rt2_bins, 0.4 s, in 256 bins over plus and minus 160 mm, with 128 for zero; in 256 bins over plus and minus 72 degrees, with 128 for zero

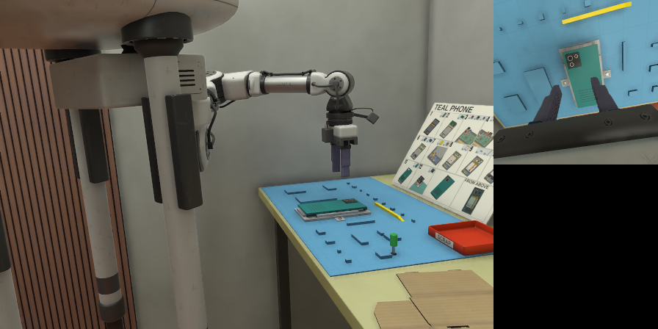R 655 -120 109, 0 0 -100, -60 -80 0, 50. Base. Camera -228 -652 346, 69 69 -20, 70 -72 -6

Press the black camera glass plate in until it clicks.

0 126 130 136 128 128 128 139 128 128 128
